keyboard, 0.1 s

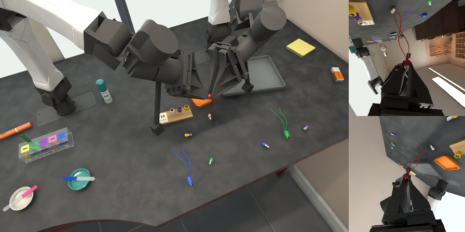R 45 414 346, 80 55 25, -60 65 47, 9. L 73 424 360, -75 24 -61, 50 -39 -77, 13. Camera 574, -5 82 57, 100 6 0

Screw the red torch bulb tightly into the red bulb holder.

R> i9 e6 j3 x2 L> x4
